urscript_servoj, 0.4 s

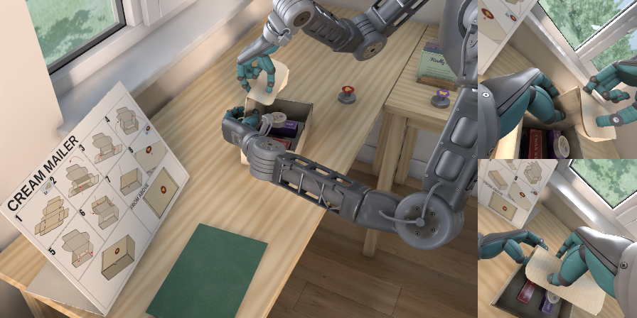R joints 33 1 -45 106 2 -109 51, 487 24 199, -14 3 -99, 98 -11 -14, 23, tips 16 18 124, 15 68 125, 7 44 74, -10 40 66. L joints 11 33 -33 95 106 -29 14, 511 46 138, -11 -98 -15, -99 9 12, 20, tips 15 -26 124, 21 -60 124, 5 -62 125, -13 -63 122. Torso joints 370. Base. Camera 319 1049 873, 16 -74 -66, -98 -19 -2
servoj([0.5739, 0.0176, -0.7820, 1.8420, 0.0370, -1.9032, 0.8970]) # right
rq_move(194) # right
set_thumb([0.016, 0.018, 0.124]) # right
set_index([0.015, 0.068, 0.125]) # right
set_middle([0.007, 0.044, 0.074]) # right
set_ring([-0.010, 0.040, 0.066]) # right
servoj([0.1839, 0.5713, -0.5702, 1.6639, 1.8507, -0.5141, 0.2377]) # left
rq_move(202) # left
set_thumb([0.015, -0.026, 0.124]) # left
set_index([0.021, -0.060, 0.124]) # left
set_middle([0.005, -0.062, 0.125]) # left
set_ring([-0.013, -0.063, 0.122]) # left
set_torso([0.370])
set_base([0.000, 0.000, 0.0000])

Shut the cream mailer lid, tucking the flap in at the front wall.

servoj([0.5532, 0.0370, -0.8171, 1.8779, -0.0060, -1.8883, 0.9193]) # right
rq_move(208) # right
set_thumb([0.015, 0.023, 0.124]) # right
set_index([0.016, 0.063, 0.125]) # right
set_ring([-0.010, 0.041, 0.065]) # right
servoj([0.1482, 0.5366, -0.5270, 1.6575, 1.8872, -0.5320, 0.1293]) # left
rq_move(119) # left
set_thumb([0.016, -0.009, 0.124]) # left
set_index([0.021, -0.075, 0.125]) # left
set_middle([0.004, -0.076, 0.126]) # left
set_ring([-0.013, -0.076, 0.121]) # left
set_base([0.000, 0.000, 0.0001])
